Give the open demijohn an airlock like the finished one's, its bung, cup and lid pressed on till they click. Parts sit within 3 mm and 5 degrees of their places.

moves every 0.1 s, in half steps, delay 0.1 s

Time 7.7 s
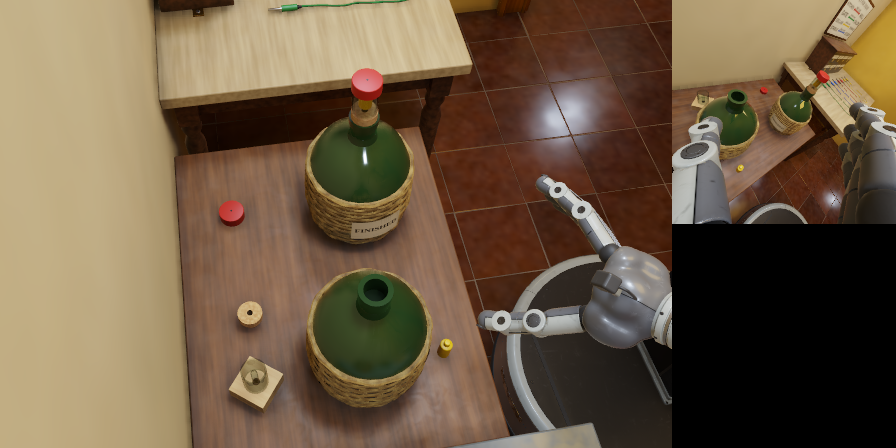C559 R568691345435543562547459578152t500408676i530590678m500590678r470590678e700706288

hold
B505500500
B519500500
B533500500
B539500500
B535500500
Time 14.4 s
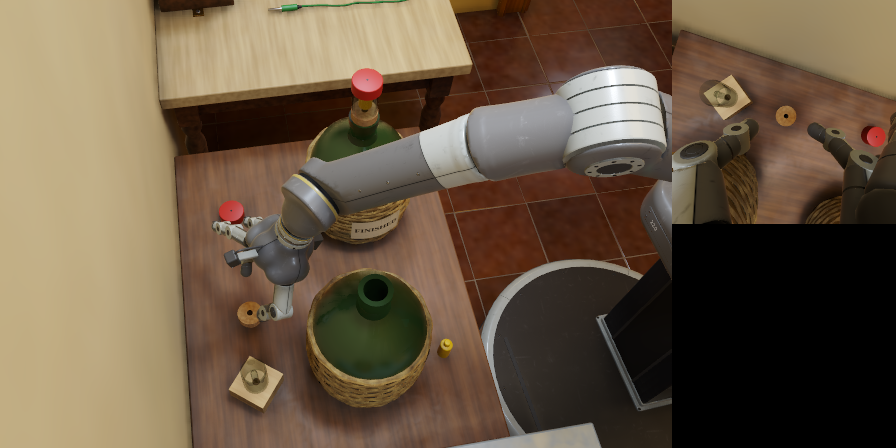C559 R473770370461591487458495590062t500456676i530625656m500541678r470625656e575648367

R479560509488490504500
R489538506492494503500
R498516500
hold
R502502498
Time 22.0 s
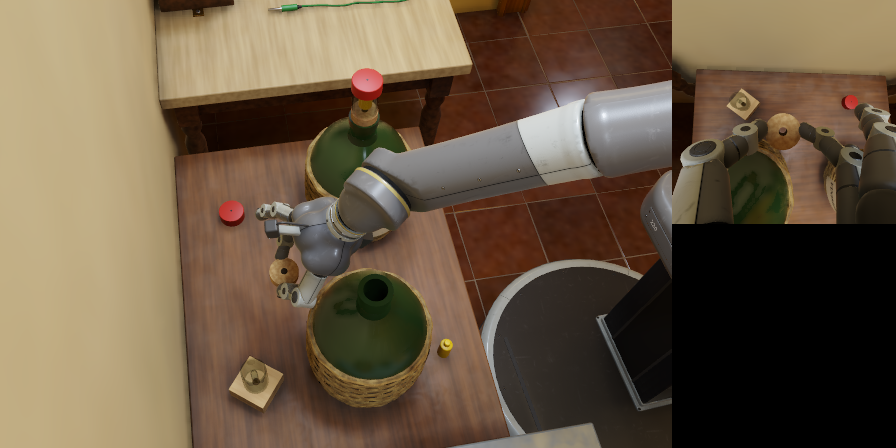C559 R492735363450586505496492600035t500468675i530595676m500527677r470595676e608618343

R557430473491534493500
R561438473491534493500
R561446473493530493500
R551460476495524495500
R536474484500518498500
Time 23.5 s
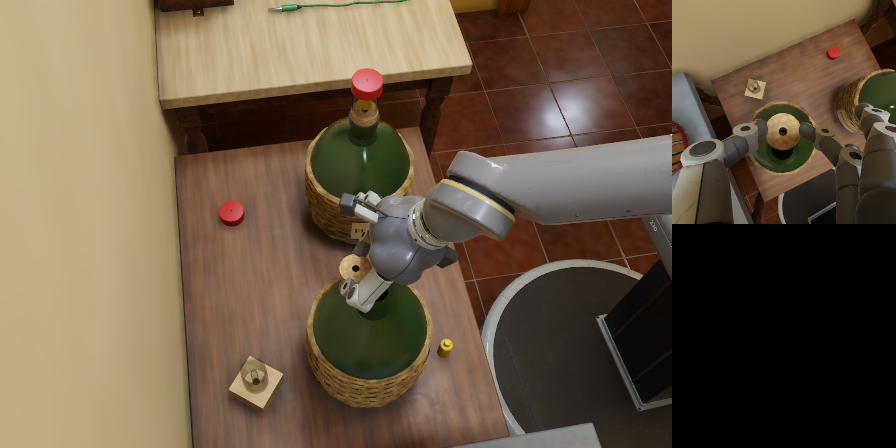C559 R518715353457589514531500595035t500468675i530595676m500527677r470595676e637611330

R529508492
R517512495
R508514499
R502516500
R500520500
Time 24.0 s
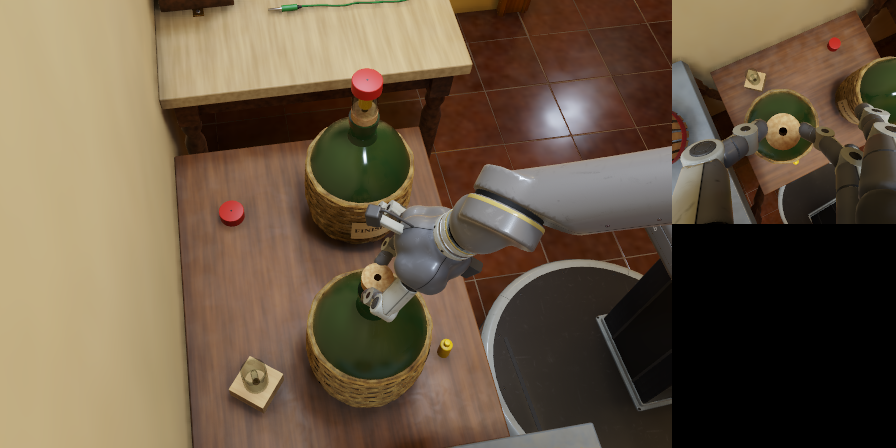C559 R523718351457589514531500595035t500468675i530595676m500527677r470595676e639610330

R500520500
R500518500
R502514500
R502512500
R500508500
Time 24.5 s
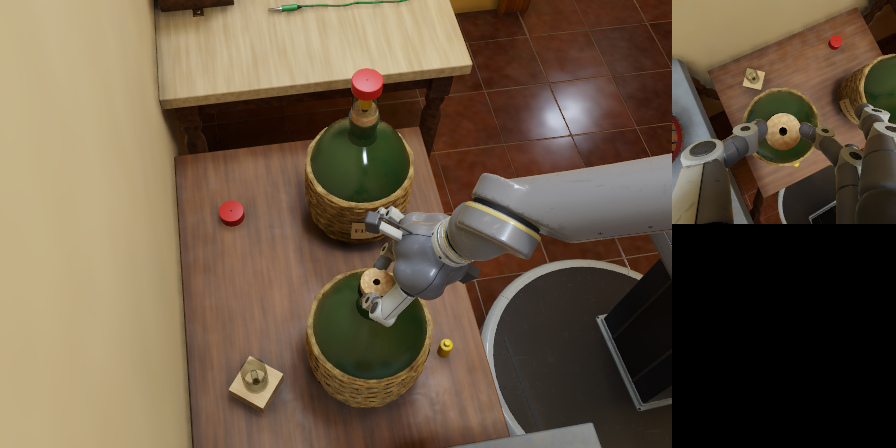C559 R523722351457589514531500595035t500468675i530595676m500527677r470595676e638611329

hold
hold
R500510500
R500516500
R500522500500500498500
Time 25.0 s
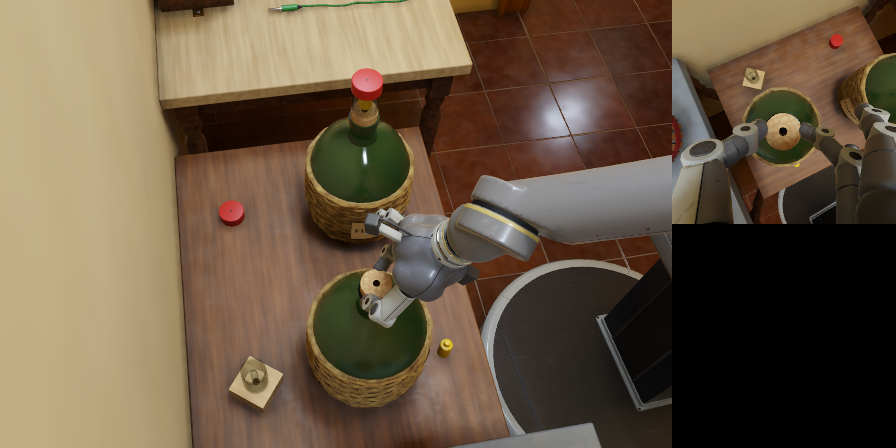C559 R523722351457589514531500595035t500468675i530595676m500527677r470595676e637611329

R502528500
R502532500
R502534500
hold
hold
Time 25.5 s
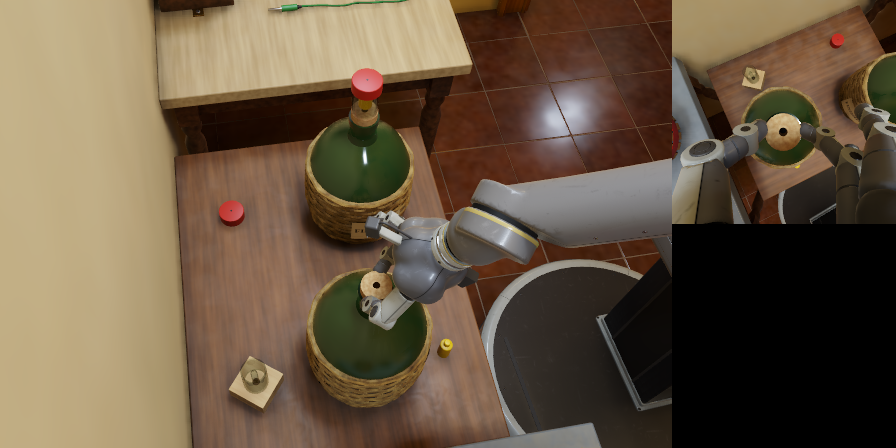C559 R523724351457589514531500595035t500468675i530595676m500527677r470595676e636612329

R500518500
R500508500
R500500500
R500496500
hold
hold
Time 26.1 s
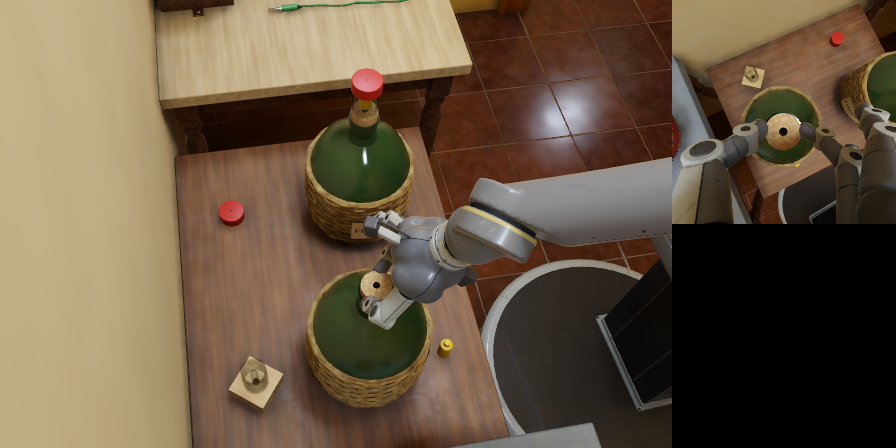C559 R523724351458590514531499595035t500468675i530595676m500527677r470595676e637612329

Rt500521493i500499500m500468487r500499500
Rt500507498i500499500m500488497r500499500
Rt500499500i500501500m500501500r500501500
Rt500498500i500501500m500502500r500501500
Rt500497500m500503500
Rt500496500m500503500
Rt500490500i500514492m500510500r500514492
Rt500493501i500520488r500520488
Ri500520487r500522486
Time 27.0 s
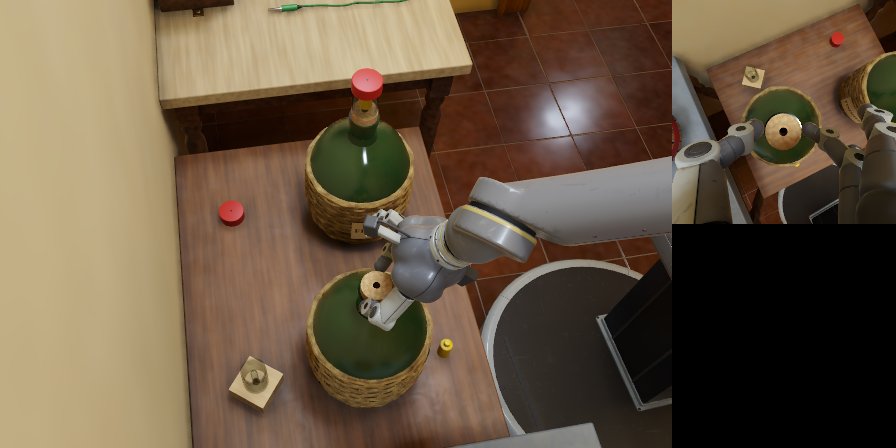C559 R523723351458590514531500595055t500459675i530607670m500538678r470607670e637611329

Ri500515489r500515489
Ri500510492r500509492
Ri500507495r500505495
Ri500504497r500504497
hold
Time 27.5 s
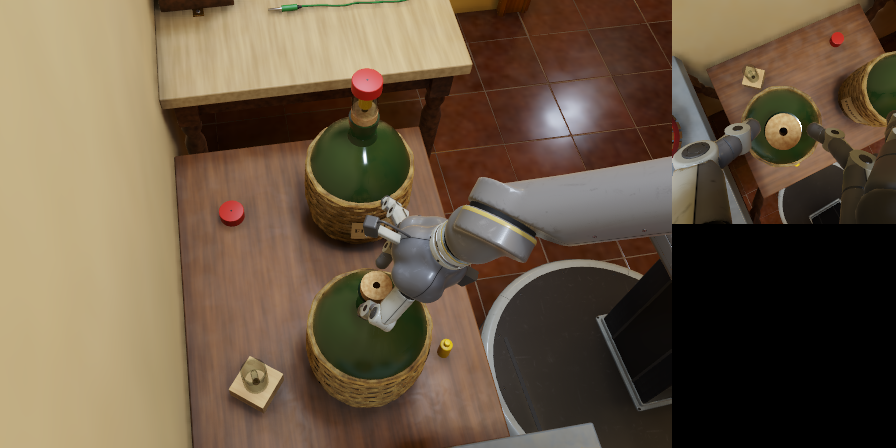C559 R523723351458590514531500595059t500457676i530624657m500540678r470624657e637611329

hold
R498478500
R490464502500496498500
R466488503501486492500e467510497
R438524505504478487500e425534485
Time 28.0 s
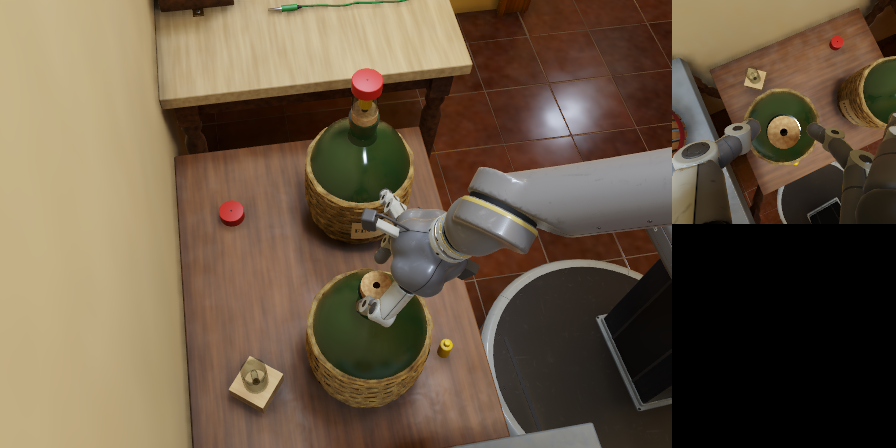C559 R520719352459590513527499596059t500457676i530625657m500540678r470625657e635612329

R425550497504474485500e406542496
R428556493502474486500
R429560487500472486500
R428566477498470488500
R427570473497470490500
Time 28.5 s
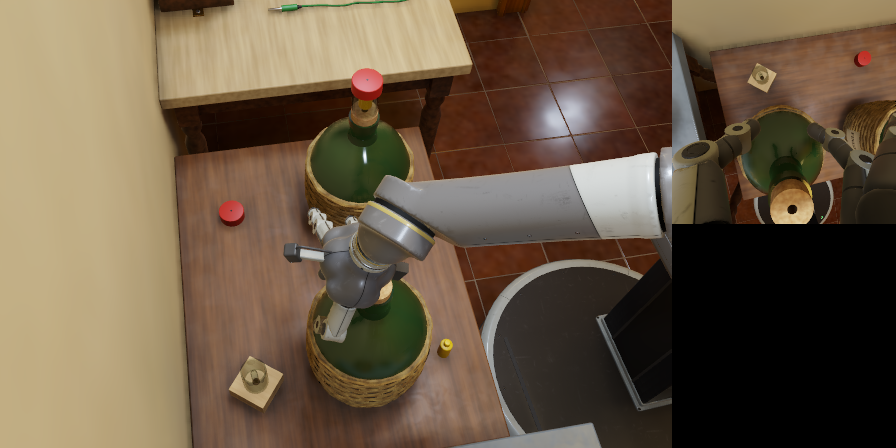C559 R500735348470595506500494600059t500457676i530624657m500540678r470625657e608626330

R429572472495468493500
R431574472493466495500
R433576474494466499500
R438576477494466503500
R442572478493468505500
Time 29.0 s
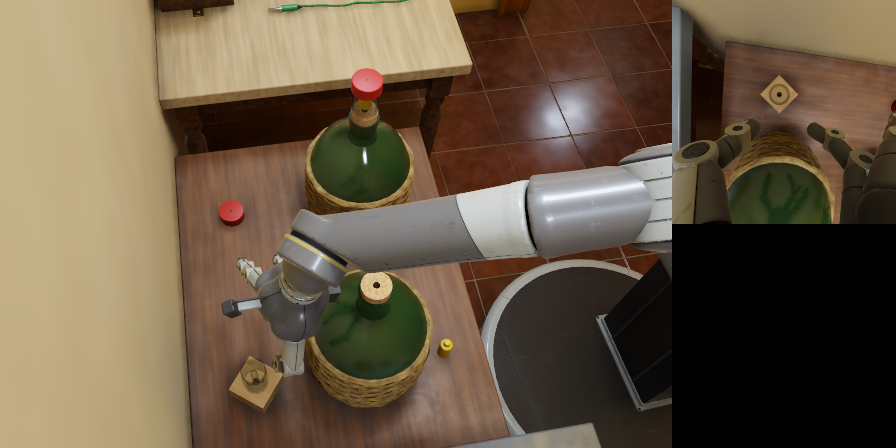C559 R482756341476597494469498595059t500457676i530624657m500540678r470625657e586644338

R455560485493474505500
R468542491495480507500
R483522493497488507500
R493508495
hold
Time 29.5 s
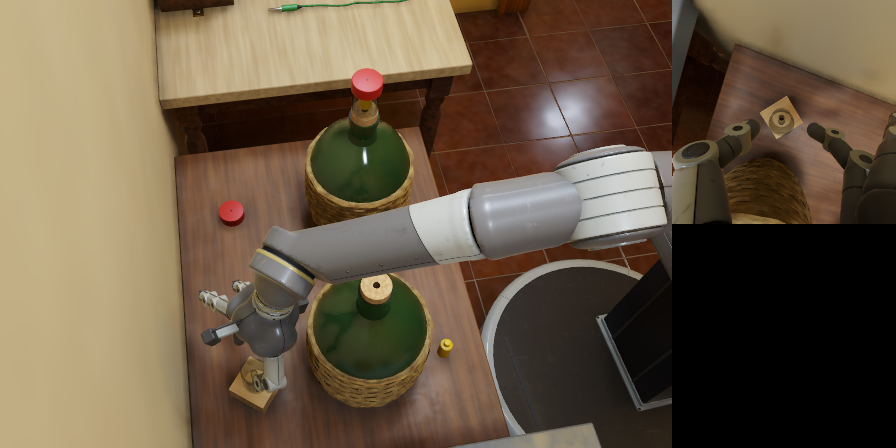C559 R474766338474596487454500589059t500457676i530624657m500540678r470625657e579653343

hold
R500502500
R500522500
R500542502
R500556502
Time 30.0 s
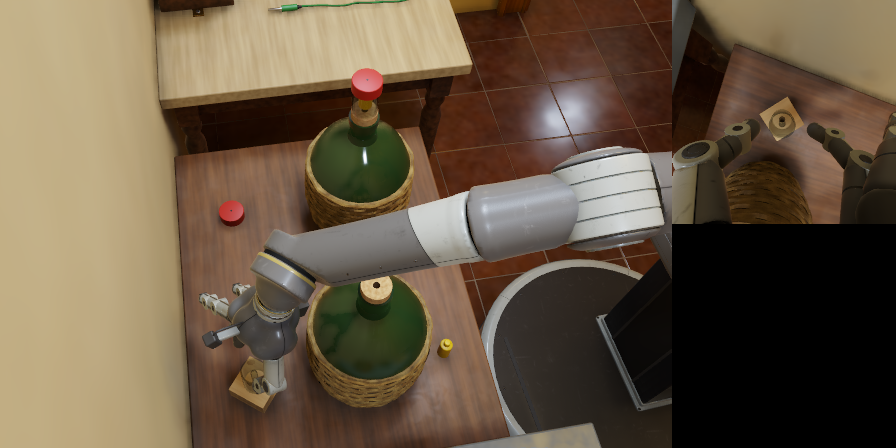C559 R474771338474596487455500589059t500457676i530624657m500540678r470625657e578655343

R502560500
R502554498
R502542500
R500520502
R500506500
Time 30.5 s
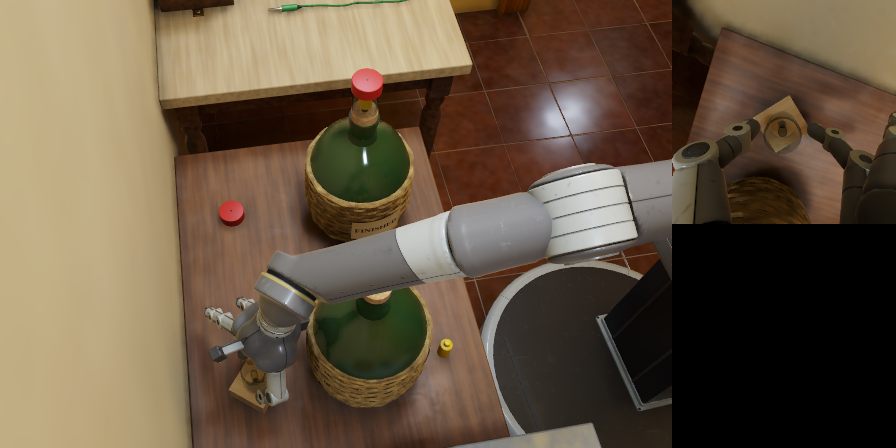C559 R474783338474596487455500589059t500457676i530624657m500540678r470625657e575662344

hold
hold
R500498500t500504500m500496500
Rt500505500m500495500
Rt500505500
Rt500505500m500495500
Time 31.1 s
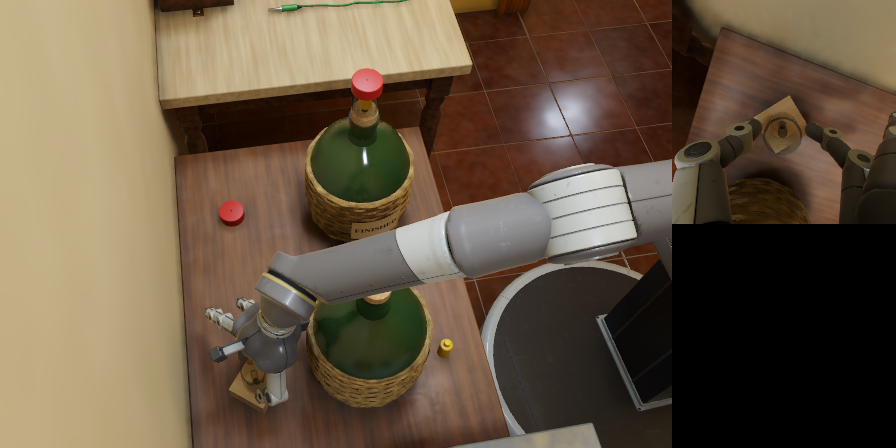C559 R474783338474596487455500589052t500461676i530624657m500536678r470625657e575662344

Rt500505500m500495500
Rt500505500m500495500
Rt500505500m500495500
Rt500505500m500495500
Rt500501500m500499500
Rt500511497i500498501m500484495r500498502
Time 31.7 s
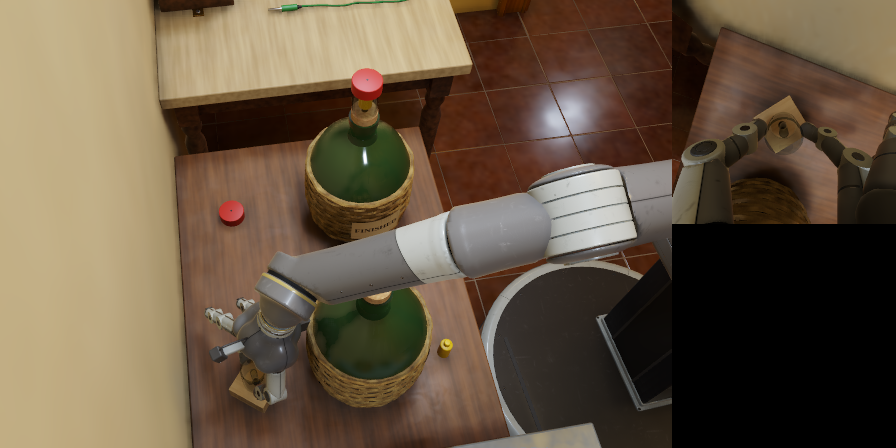C559 R474783338474596487455500589040t500467676i530624657m500531678r470625657e575662344

Rt500521493i500495504m500469488r500495505
Rt500529489i500493506m500458481r500491507
R500496500i500492506r500492507
R500478500t500529489i500492506m500458481r500492506
R502454502t500528489i500492506r500492506
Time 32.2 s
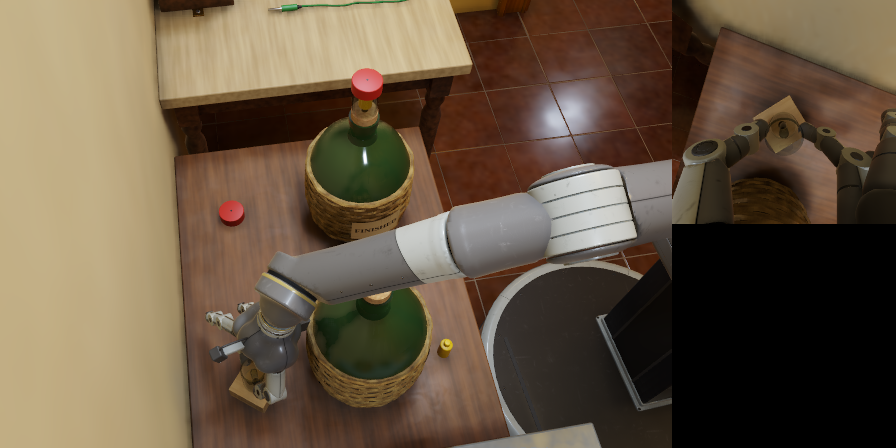C559 R474782338474596487455500589036t500469675i530616664m500529677r470616664e575661344

R509426503i500492505r500492505
R519408505500502498500i500492505r500493505
R534402509500506498500i500492505r500494504
R548404513500508498500i500492505e553418488
R553406514502508498500i500493504r500500499
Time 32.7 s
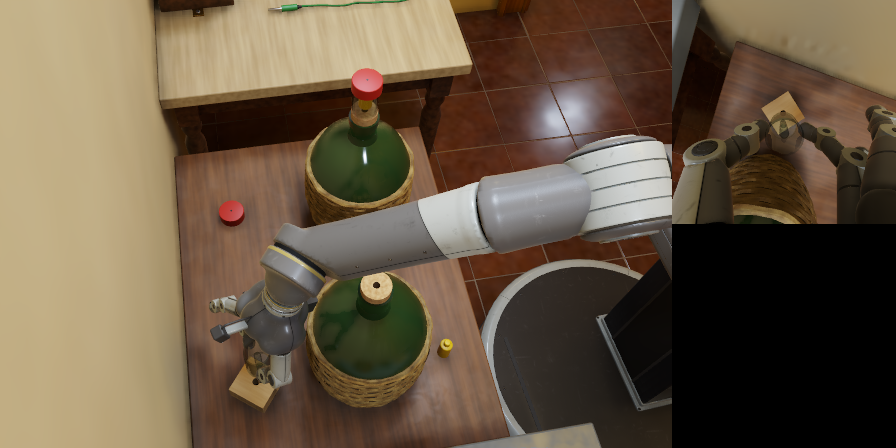C559 R480760340473595487457500590036t500469675i530604672m500529677r470605672e585642342

R553406514502506498500r500501499
R551406515500506498500r500499500
R548402513500508498500i500498501r500495503
R547402513500508500500
R546402511500508500500
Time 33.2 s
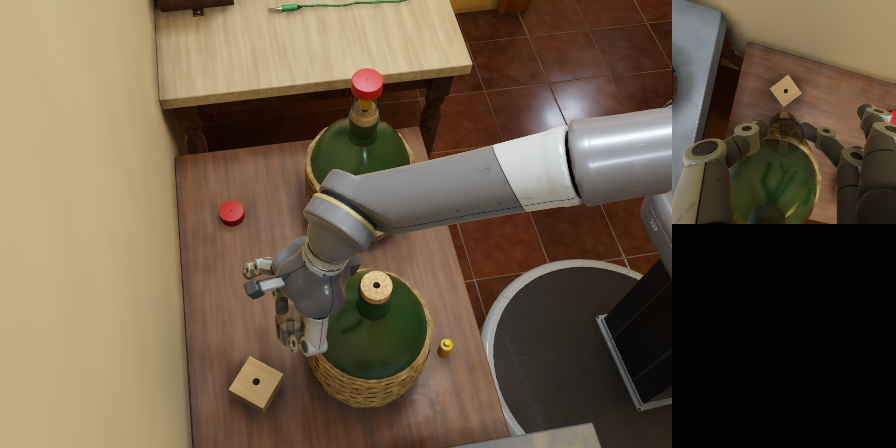C559 R494734344472595489464500593036t500469675i530598675m500529677r470602673e603621344

R548404513500508500500
R553406514502508498500
R559414515501508496500
R559424515501506496500
R547444513501504496500
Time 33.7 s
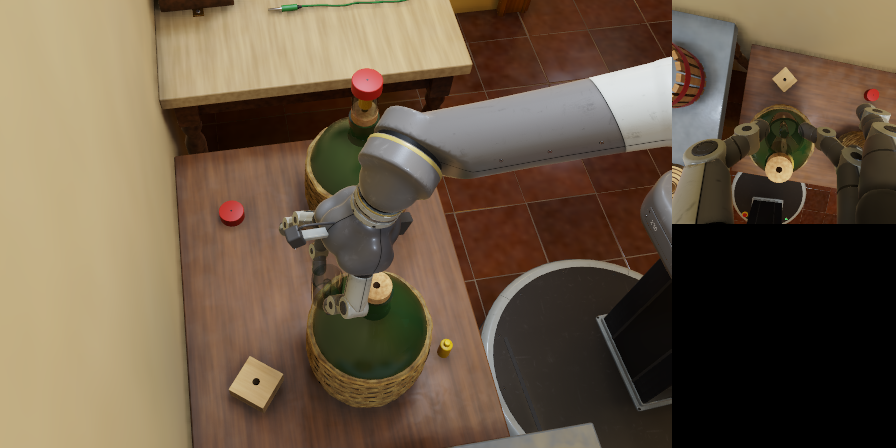C559 R508709347470595491471500596036t500469675i530597676m500529677r470600675e623607349

R532464509501504496500
R517484505
hold
hold
hold
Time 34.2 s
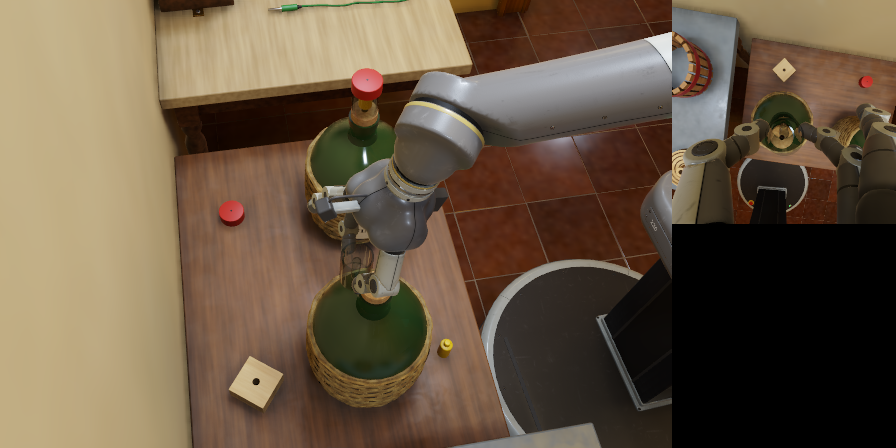C559 R514702349472596492473500596036t500469675i530597676m500529677r470600675e627604351

R509498503
R519498505
R527500506502500500500
R529502506
R525504504502500500500
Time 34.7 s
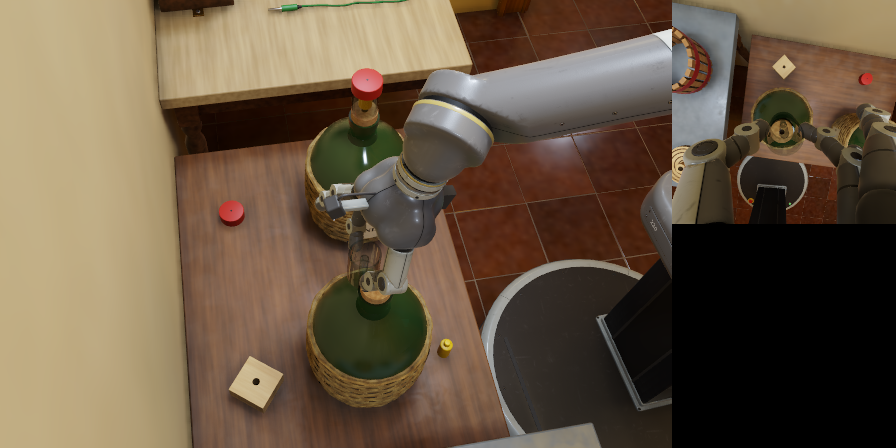C559 R519702350472596493473499596036t500469675i530597676m500529677r470600675e632602354

R521508505
R513510504
R504510501
R500512500
R500514500
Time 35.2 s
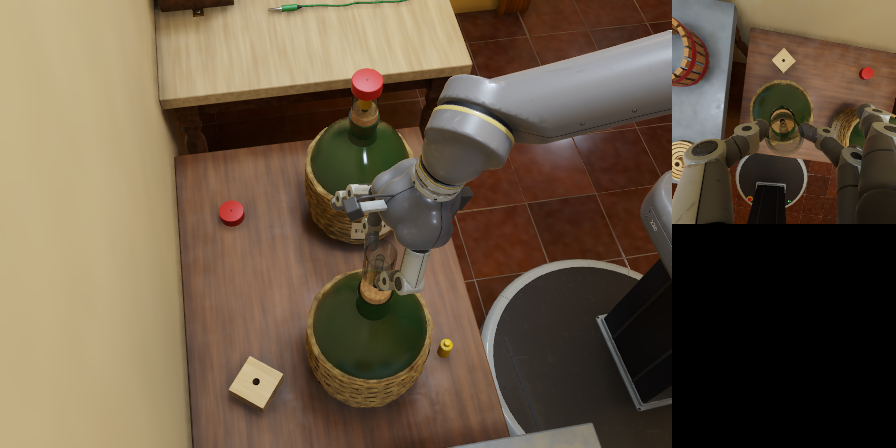C559 R522704351472596493473499596036t500469675i530597676m500529677r470600675e633601355

R500514500
R500512500
R500508500
hold
hold
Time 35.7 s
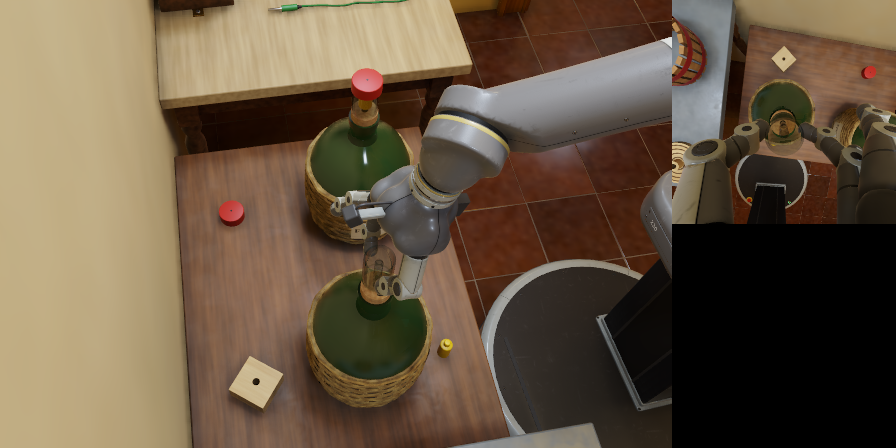C559 R522707351472596494473499596036t500469675i530597676m500529677r470600675e632602354

R500510500
R500520500
R500522500
R502520500
R500520502
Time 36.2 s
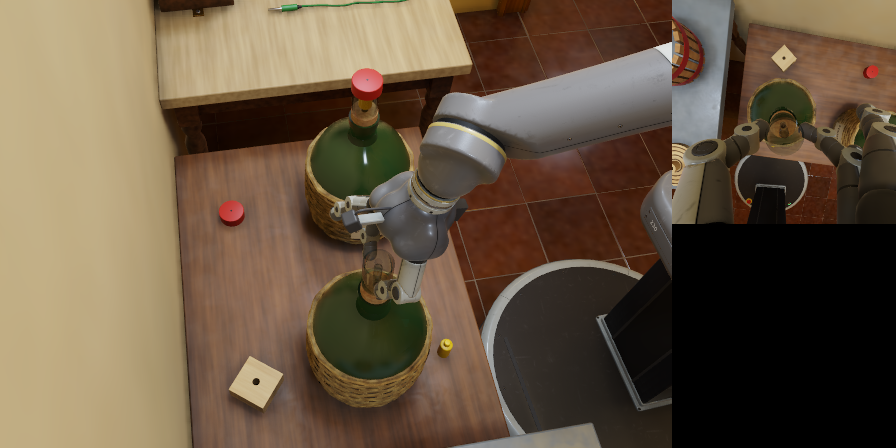C559 R522711351472596494473499596036t500469675i530597676m500529677r470600675e631603353

R500520500
R500518500
R500522500
R500522500
hold
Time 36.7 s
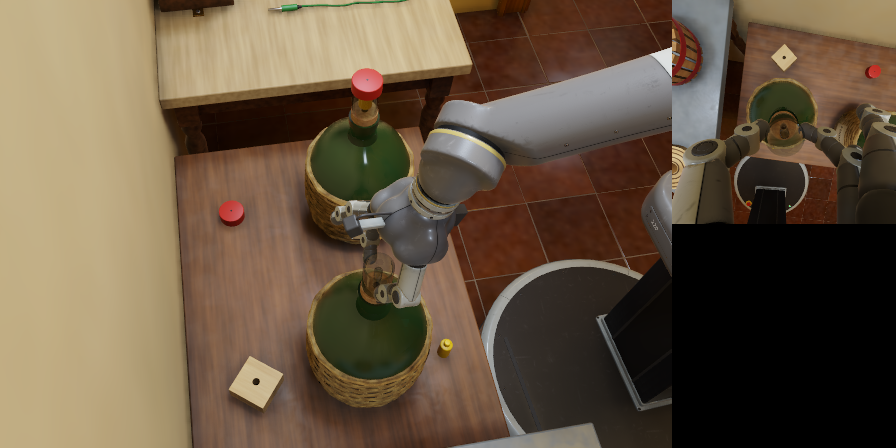C559 R523713351471596493473499596036t500470675i530597676m500529677r470600675e630603353

hold
R498514500
R498506500
R498502500
R498498500
R498496500
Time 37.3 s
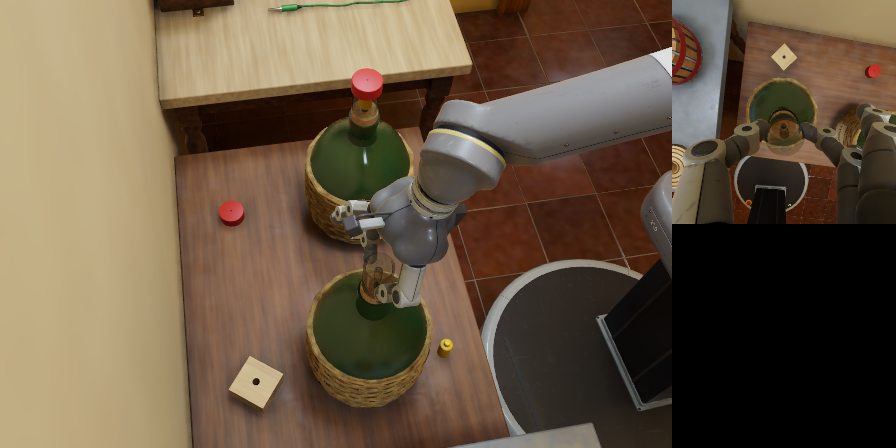C559 R523713351472596494473499596036t500470675i530597676m500529677r470600675e630603353

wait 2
Rt500514496m500478493
Rt500500499m500499500
Rt500499500m500501500
Rt500498500m500502500
Rt500497500m500503500
Rt500493500i500508496m500507500r500507496
Rt500492500i500516491m500507500r500514491
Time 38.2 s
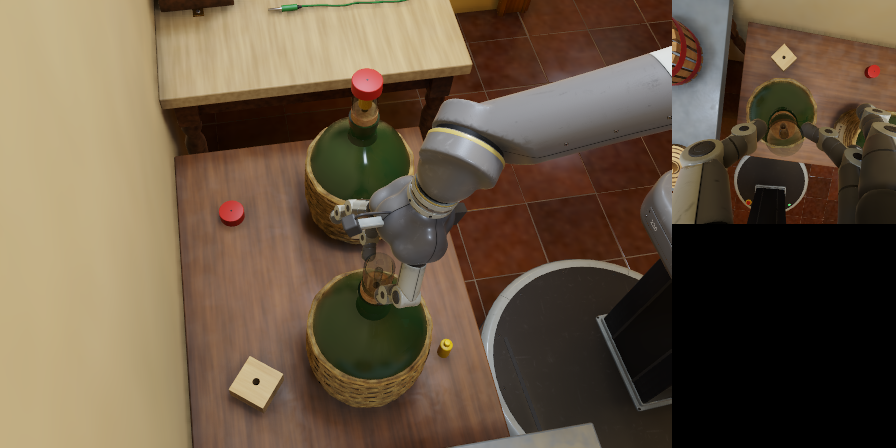C559 R522712351472596494473499596046t500464675i530599675m500534678r470601674e630603353

Rt500494500i500520487r500514491
Ri500515489r500513491
Ri500510492r500512490
R502496500i500509492r500509492
R500488500i500508493
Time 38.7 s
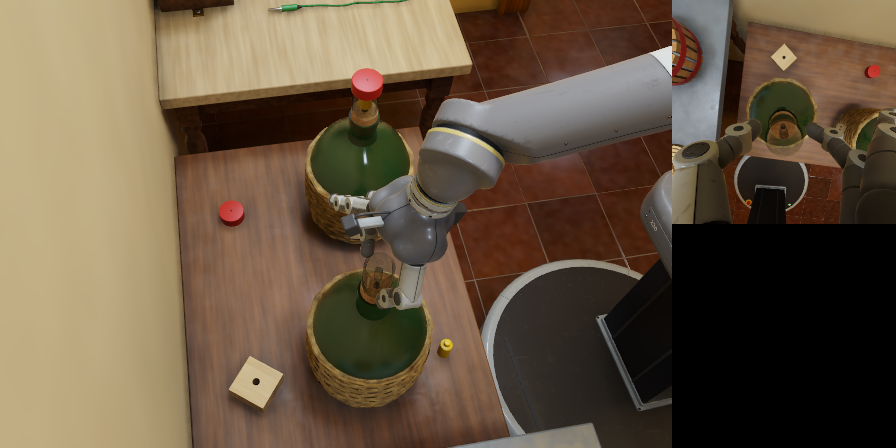C559 R522712351472596494473499596056t500459675i530620661m500539678r470621660e631603353

R500478502i500505496r500504497
R500470500i500504496
R500468500i500501498
R500470500i500501499
R500480500
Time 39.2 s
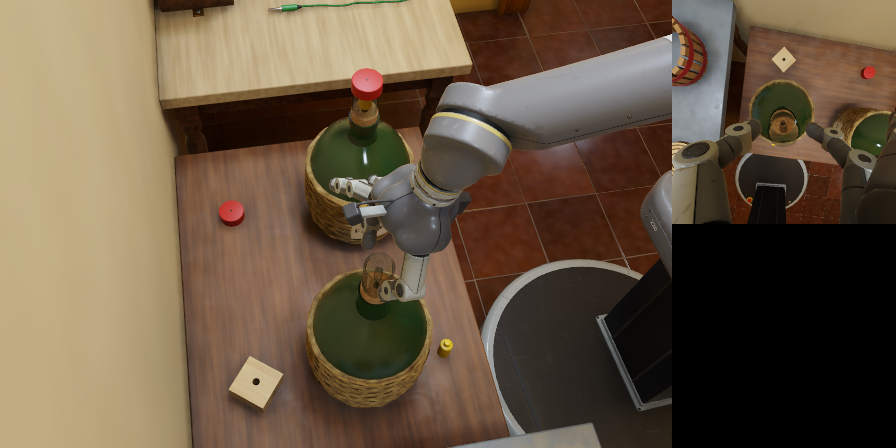C559 R522705351472596494473499596056t500459675i530624657m500539678r470625657e633601355

R500492500
hold
hold
hold
R509484503t500508500m500492500
R521474505500504502500t500511500m500488500
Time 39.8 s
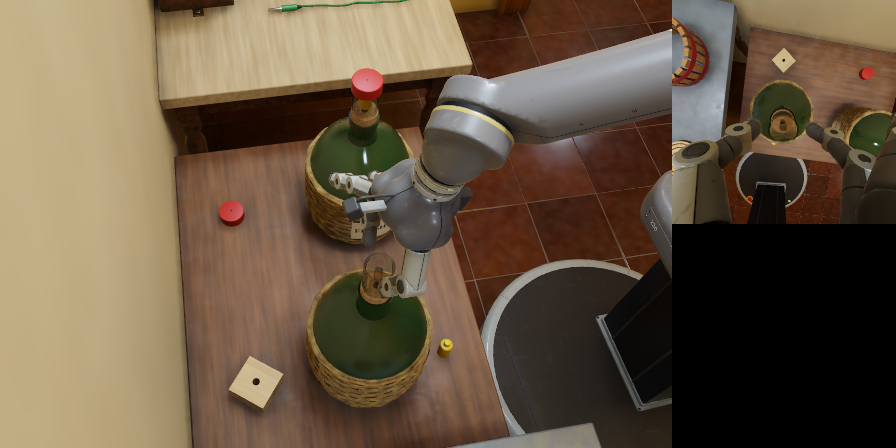C559 R523703351472596494473499596056t500459675i530625657m500539678r470625657e635601356

R548494509499506506500t500511500m500488500
R573526511497508509500t500501500m500497499
R580548508496506511500t500509498i500495504m500486496r500497502
R577560502494504511500t500504500i500499500m500497500r500499500
R568572498497504509500t500503501i500501499r500501499
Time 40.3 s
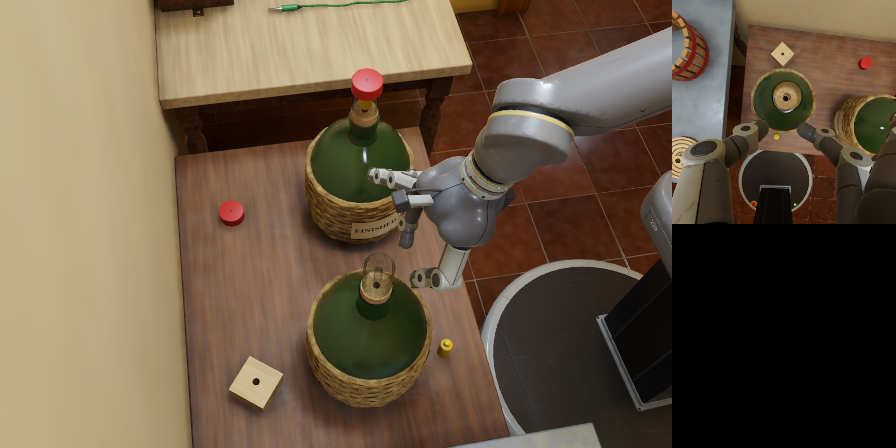C559 R539708353465593492478500598028t500471675i530622659m500522676r470623659e650595373

R556580496501504506500t500501501i500502498m500499501r500502499
R543588493505506505500t500509497i500497503m500485495r500496504
R536592497507510503500t500503499i500500501m500496499r500499501
R528594498508514501500t500499501i500501499m500506502r500501499
R524598498508516499500i500502498
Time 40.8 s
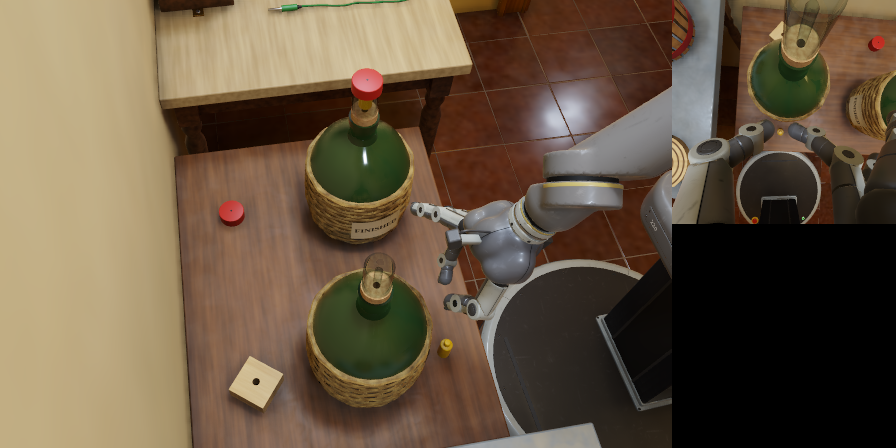C559 R552731352460591498485496599016t500477674i530623658m500516675r470621660e645597363

R520598501504516499500
R517594504500516500500
R517586505498514500500
R515578504496512499500
R515576506492512499500
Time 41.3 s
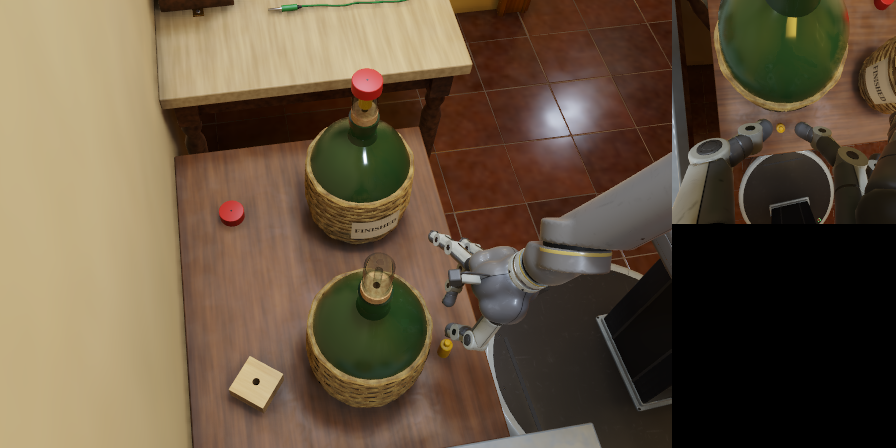C559 R557757353460592506500494600027t500473676i530624657m500524678r470623659e626606347

R516580510490512502500
R513574508492510503500
R509554505494506503500
R507532503496504503500
hold
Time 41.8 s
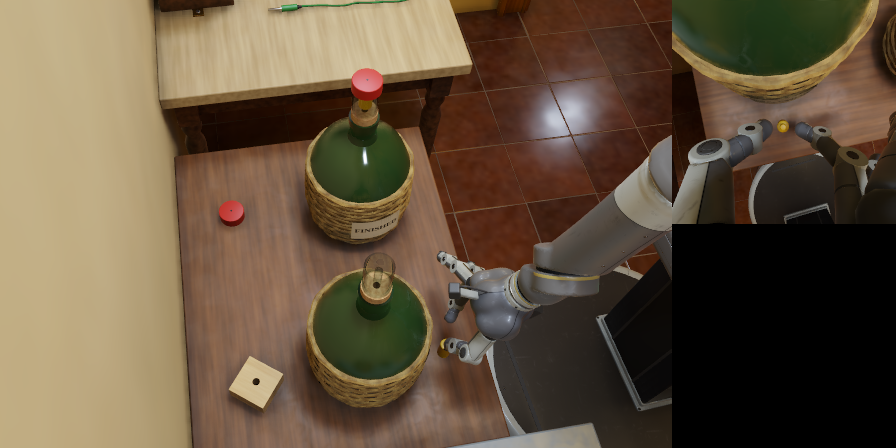C559 R560776355460591504509500600027t500473676i530624657m500524678r470623659e608617346

R500502500500500500500
hold
hold
R500516500
R500532500e473528484
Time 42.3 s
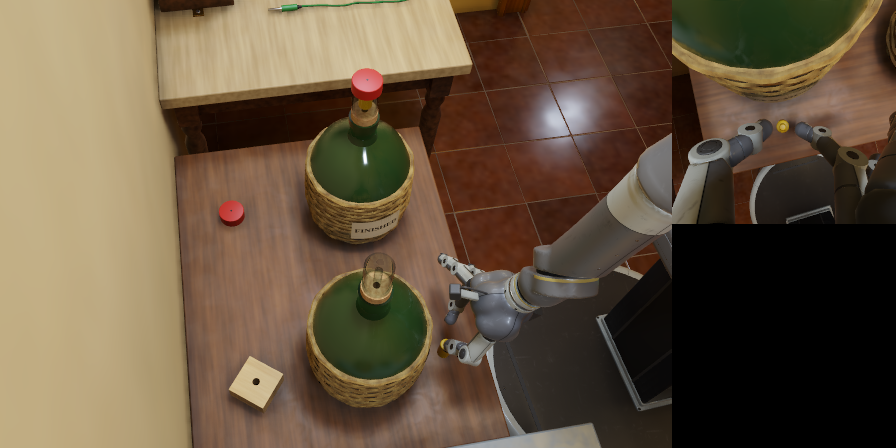C559 R560777355459591504510500600027t500473676i530624657m500524678r470623659e606618346

R498542500
R500544500
R500538500
R500526500
R500512500
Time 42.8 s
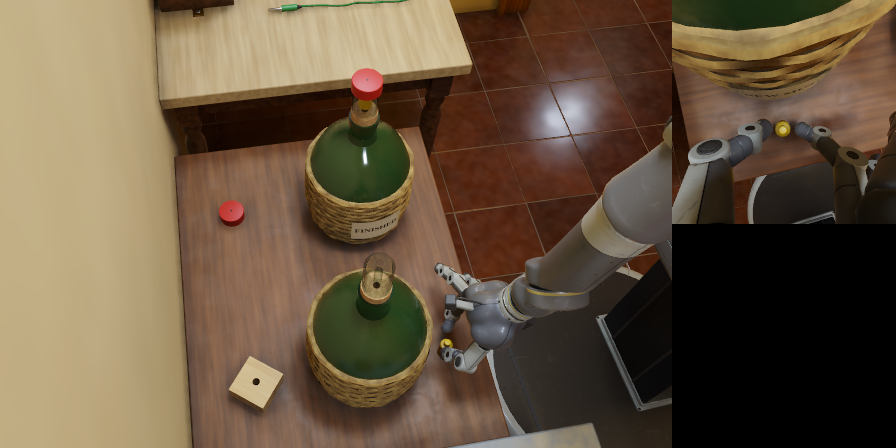C559 R560788355459591504510500600027t500473676i530624657m500524678r470623659e598627342

hold
R500500500
hold
Rt500504500m500496500
Rt500505500m500495500
Rt500505500m500495500
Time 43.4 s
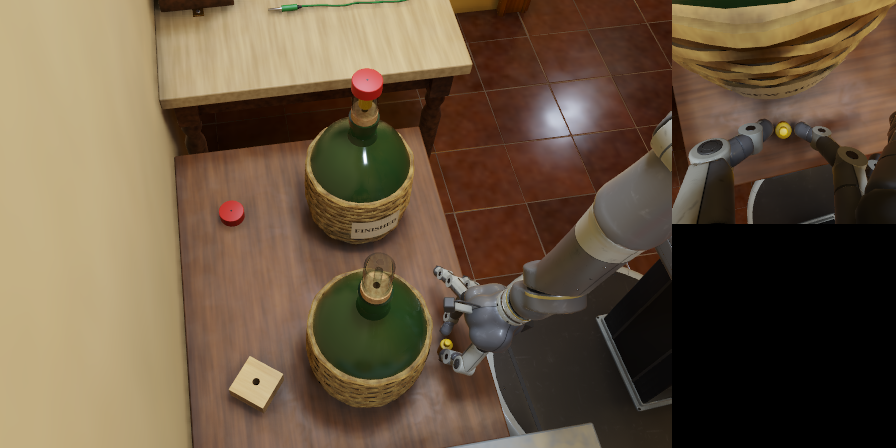C559 R560789355459591504510500600022t500476676i530624657m500522678r470623659e597628342

Rt500505500m500495500
Rt500505500m500495500
Rt500505500m500495500
Rt500505500m500495500
Rt500505500m500495500
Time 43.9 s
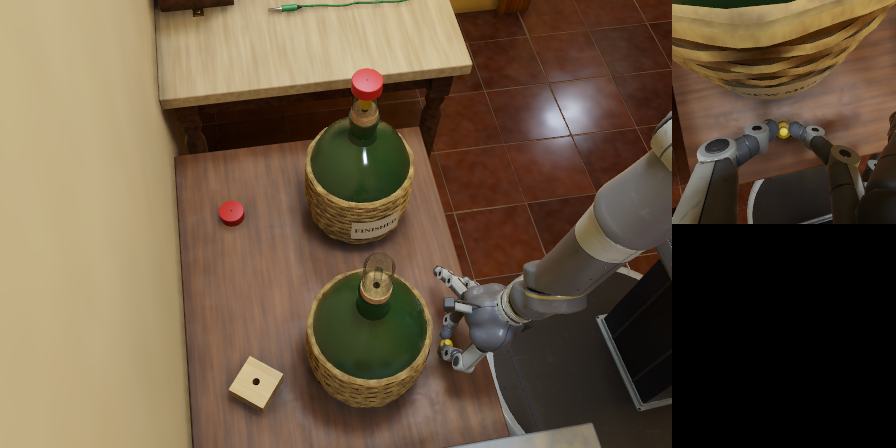C559 R560789355459591504510500600009t500483676i530624657m500515678r470623659e597628342

Rt500501499m500498499
Rt500503498i500497503m500493497r500500499
Rt500506497i500493506m500489495r500496504
Ri500493506r500492506
R500496500t500507498i500492506m500490496r500492506
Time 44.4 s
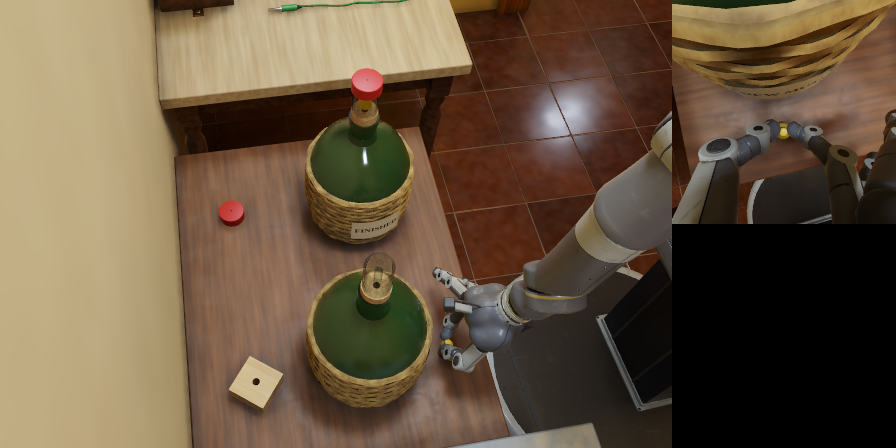C559 R560789355459591504510500600006t500484675i530619662m500513678r470618663e597628342

R500478500i500492506m500490496r500492506
R500456500i500492506r500492505
R498430500500498498500i500492505m500489496r500492505
R498412500499496496500t500507497i500492505r500494504
R496400501497496494500i500492505r500493504
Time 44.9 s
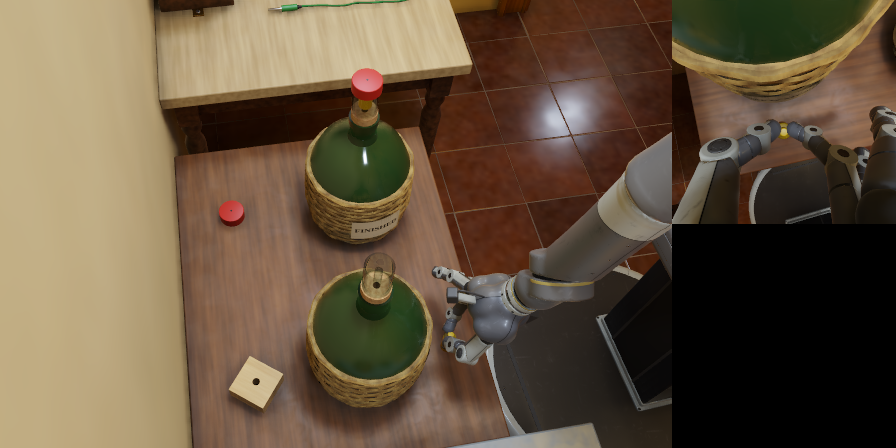C559 R560774355460592503508500600006t500484676i530607670m500513678r470606671e610615348

R494398499497494494500i500492505r500495503
R492396499497494494500i500493504
R490396500495494495500r500498501
R486396500497494496500
R482398499498494498500
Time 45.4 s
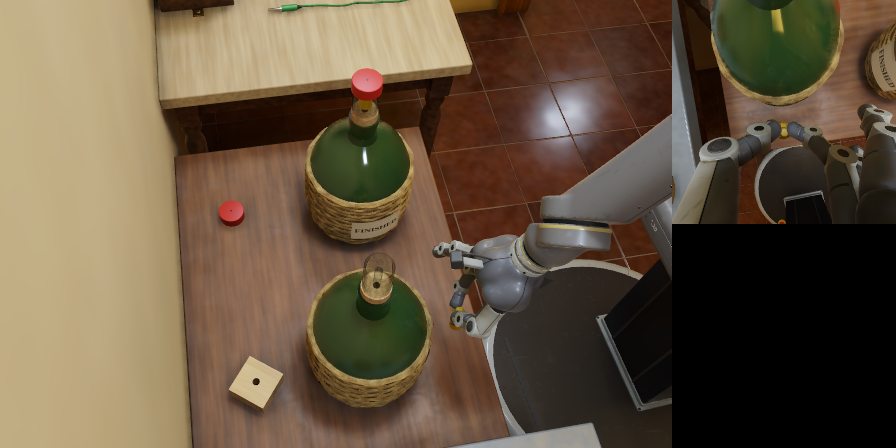C559 R558746355464593498503504600005t500485675i530598675m500513678r470600674e637599363

R479398497500494500500
R474398500502494502500i500498500m500488495r500499500
R469400499502494502500
R467400497502496502500i500498501r500498501
R463402496504498501500i500498501r500497501
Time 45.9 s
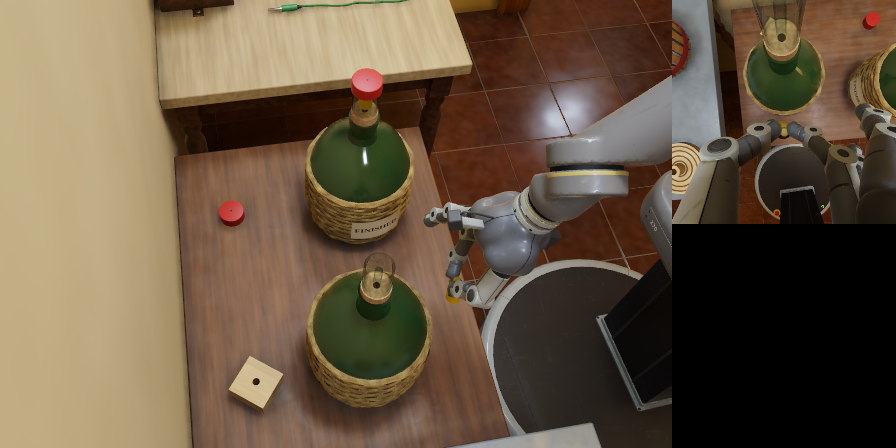C559 R551718354463593496497503600005t500485675i530596676m500513678r470598675e653595378

R459404496504498501500
R453408495504496501500
R445414494502496502500
R432434494503494504500
R424458493501494504500
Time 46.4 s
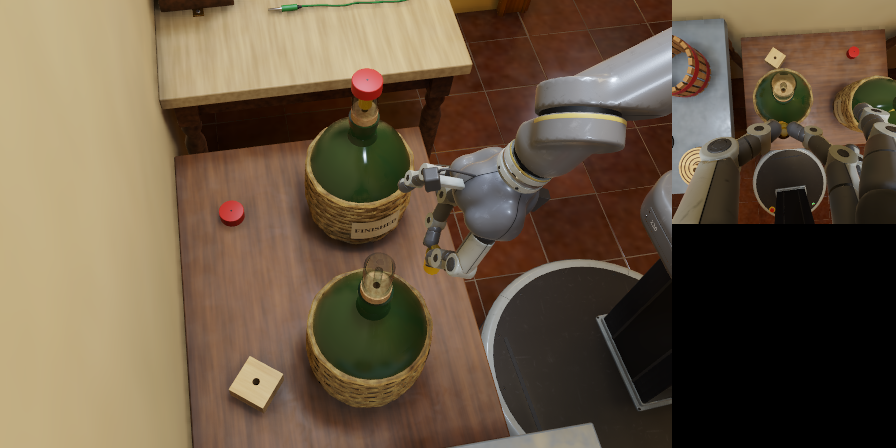C559 R537694353461592497493500600005t500485675i530594676m500513678r470596676e653595378

R434482494501494504500
R453496497
R478500499500498502500
R494502501
hold
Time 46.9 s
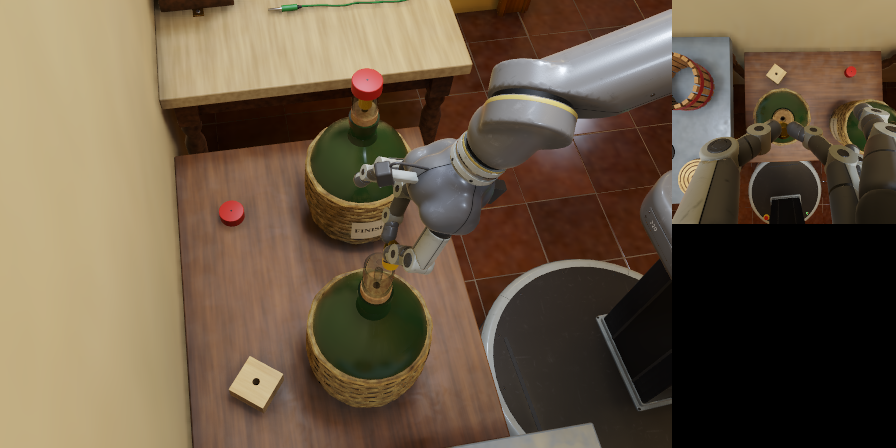C559 R526692352460592496490500600005t500485675i530594676m500513678r470596676e646596370

hold
R494500499502500502500
R488500498504500501500
R485504496506500501500
R487506496506500501500
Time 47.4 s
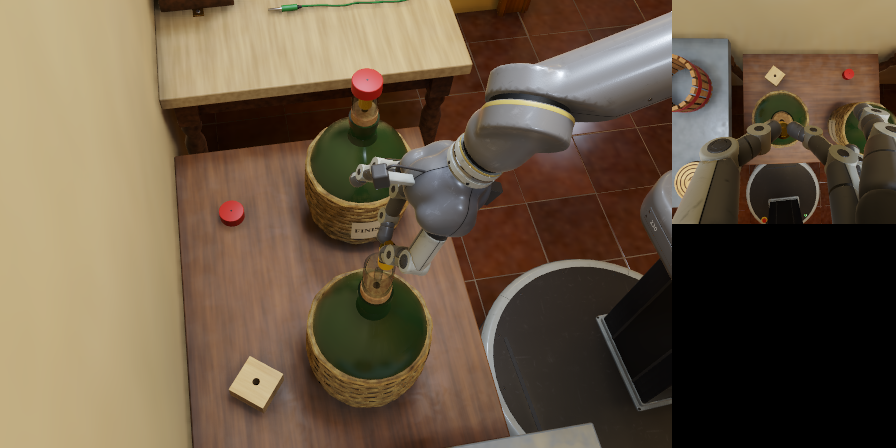C559 R524692351459591499490497599005t500485675i530594676m500513678r470596676e644597368

R494508499504500501500
R496512501502500502500
R498516500
R500522500
R500526500
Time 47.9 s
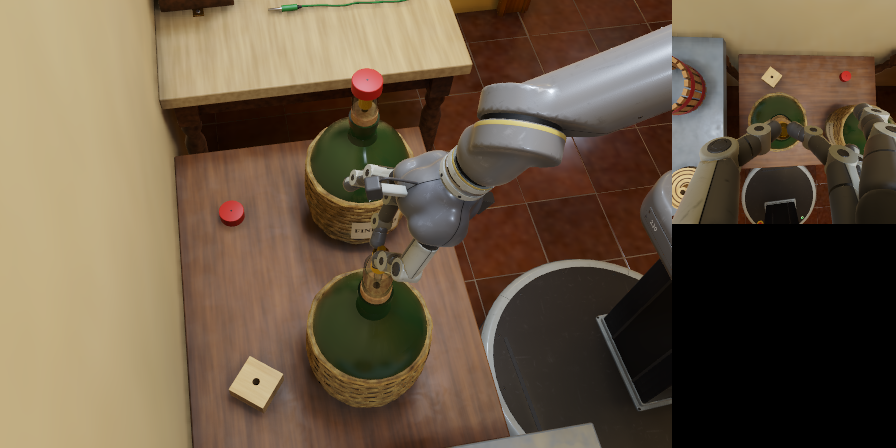C559 R523696351458591501490495599005t500485675i530594676m500513678r470596676e642597366

R500526500
R500524500
R502522502
R500516502
R500510500
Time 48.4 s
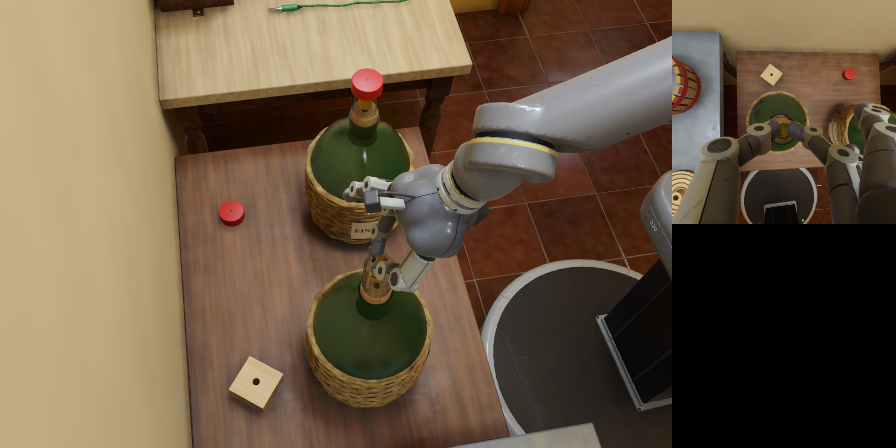C559 R523703351458591501490494599005t500485675i530594676m500513678r470596676e640598364

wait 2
R500500500
hold
Rt500505498m500491496r500499500
Rt500502500m500497499
Rt500499500m500501500r500501500
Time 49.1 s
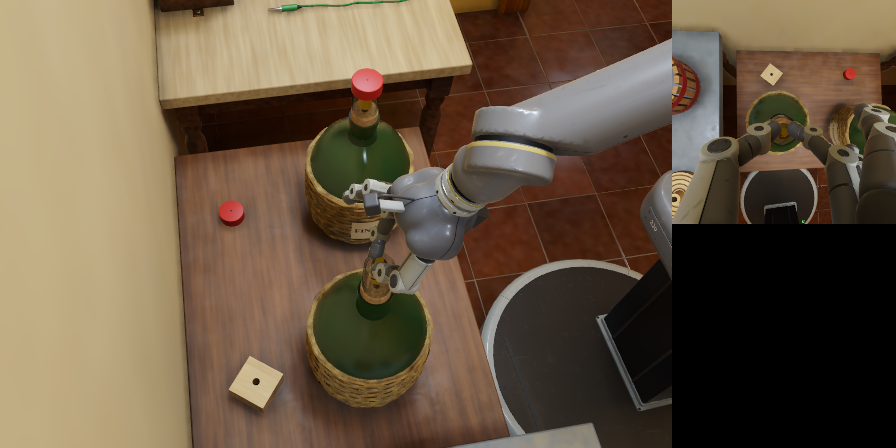C559 R523703351458591501490495599006t500484675i530594676m500514678r470594676e640598364

Rt500498500m500502500r500501500
Rt500497500m500503500
Rt500496500m500504500
Rt500488500i500515492m500510500r500514492
Rt500486500i500517491m500508500r500519489
